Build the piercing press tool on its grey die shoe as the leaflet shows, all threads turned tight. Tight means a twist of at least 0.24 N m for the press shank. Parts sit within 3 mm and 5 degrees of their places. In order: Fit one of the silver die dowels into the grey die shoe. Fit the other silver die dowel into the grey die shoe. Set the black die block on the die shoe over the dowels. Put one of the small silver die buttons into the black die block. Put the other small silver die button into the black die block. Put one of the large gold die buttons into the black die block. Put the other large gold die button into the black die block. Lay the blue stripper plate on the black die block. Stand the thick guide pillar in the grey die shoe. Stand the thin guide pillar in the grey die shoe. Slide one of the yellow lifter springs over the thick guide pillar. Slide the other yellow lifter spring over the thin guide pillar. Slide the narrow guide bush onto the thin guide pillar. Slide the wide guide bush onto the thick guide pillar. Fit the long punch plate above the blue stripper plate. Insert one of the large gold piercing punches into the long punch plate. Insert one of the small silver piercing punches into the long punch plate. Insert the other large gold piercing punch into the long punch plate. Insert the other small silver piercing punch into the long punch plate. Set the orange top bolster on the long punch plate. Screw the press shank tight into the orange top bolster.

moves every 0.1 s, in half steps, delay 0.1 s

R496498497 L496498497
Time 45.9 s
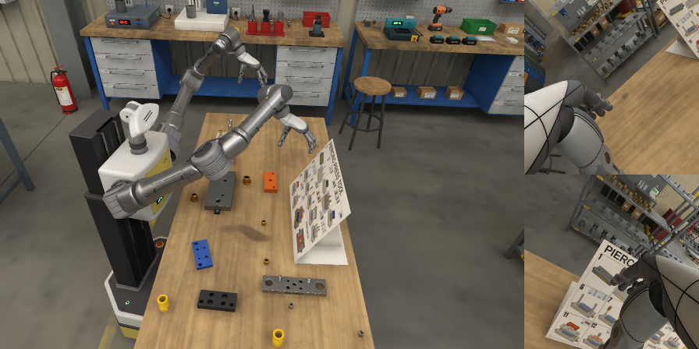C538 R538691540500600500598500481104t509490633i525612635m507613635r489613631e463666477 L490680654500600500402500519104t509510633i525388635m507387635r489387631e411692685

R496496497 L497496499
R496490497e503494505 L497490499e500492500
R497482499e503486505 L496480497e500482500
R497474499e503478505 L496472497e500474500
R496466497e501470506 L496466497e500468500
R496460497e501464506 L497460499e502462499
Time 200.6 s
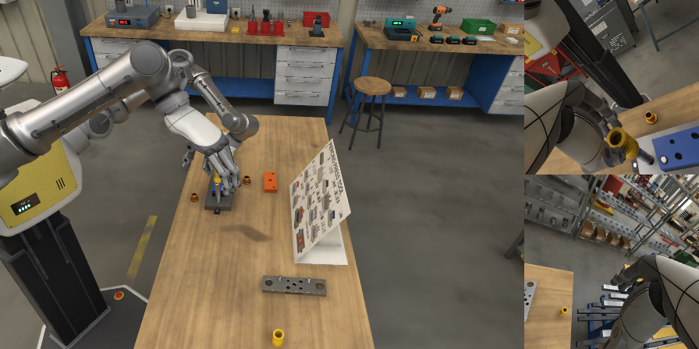C538 R476612394500600500585500448104t509490633i525612635m507613635r489613631e384587362 L462709517499600500597500524023t515471634i527431636m506432635r489453560e424627568

L496500497t500485496
L495504494502500504500t500485496
L493512495503500505500t500485496
L494518496t500485496
L496528497t500485496
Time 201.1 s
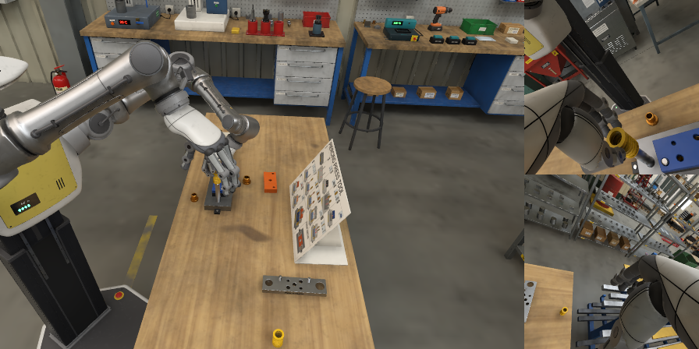C538 R476612395500600500585500448104t509490633i525612635m507613635r489613631e384587362 L461710517497600501597502524023t515471634i527431636m506432635r489453560e426630568

L497542499t500485496e510534497
L496554502t500485496e512540497
L496560502t500485496i497511496e514542493
L496562500t500486496e509546496
L496560497t500485496m501503499
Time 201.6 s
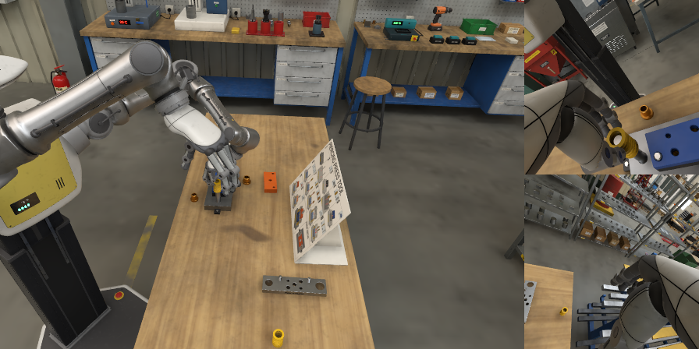C538 R476612395500600500585500448104t509490633i525612635m507613635r489613631e384587362 L461725517497600501597503524023t515471634i526431636m506432635r489453560e428640567

L497550499t500485496i498511497
L496536500t500485496
L496518502t500485496
L496506500t500485496
Lt500485496
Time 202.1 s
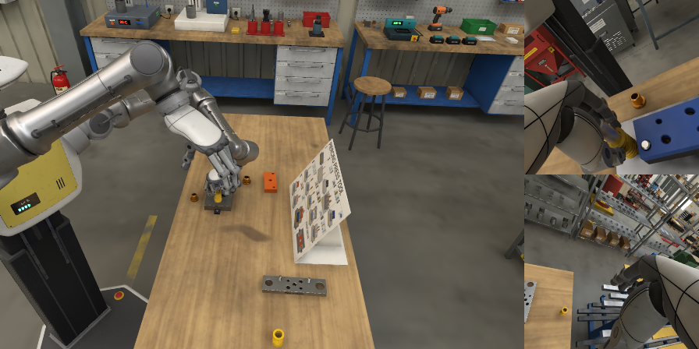C538 R476612395500600500585500448104t509490633i525612635m507613635r489613631e384587361 L461736517497600501597503524023t515471634i525431636m507432635r489453560e429647567

L497496499t500485496
Lt500485496
Lt500485496
Lt500485496
L497496499t500485496
Lt500485496
Lt499485496
Lt499485496
Lt499485496
Lt500489497i499509497m500502499
Lt500496499i500503499m500501499
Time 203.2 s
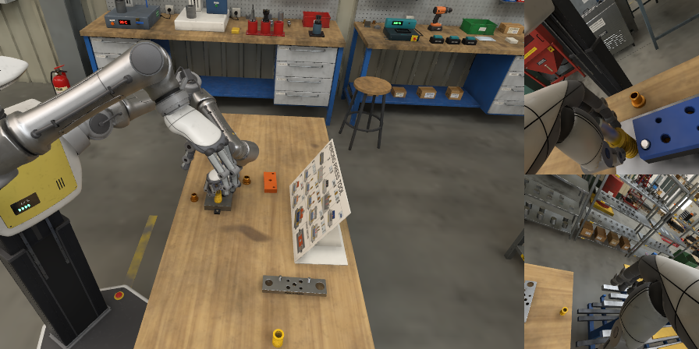C538 R476612395500600500585500448104t509490633i525612635m507613635r489613631e384587362 L461735517497600501597503524023t515471634i525431636m507432635r489453560e429646567

Lt500501500i500499500m500499500
hold
Li499499500m500499500
Lt500501500i500499500m500499500
Lt500503500i500497500m500497500
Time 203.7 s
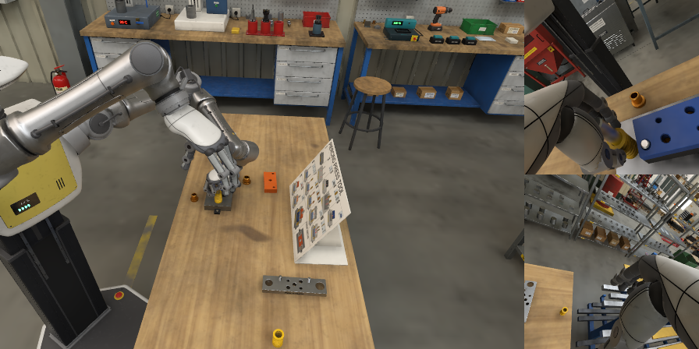C538 R476612395500600500585500448104t509490633i525612635m507613635r489613631e384587362 L461735517497600501597503524027t515473634i525429636m507430635r489453560e429646567

L497498499t499506500i500493500m500492500r500501503
Lt499507500i500491500m500490500r500503507
Lt499503500i500494500r500503507
L497496499r500502507
L497482499
